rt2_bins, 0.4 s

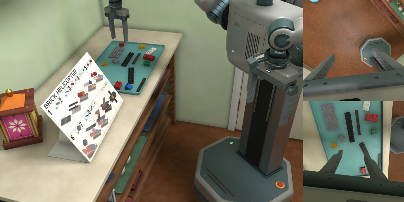R 437 -613 993, 0 1 -100, -45 90 1, 74. L 381 357 1106, 0 0 -100, 0 -100 0, 128. Base. Camera 1078 884 1757, -38 -71 -60, -86 51 -5

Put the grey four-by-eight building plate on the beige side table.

0 111 64 94 128 128 163 108 128 128 128 128 128 128 0 128 128 128
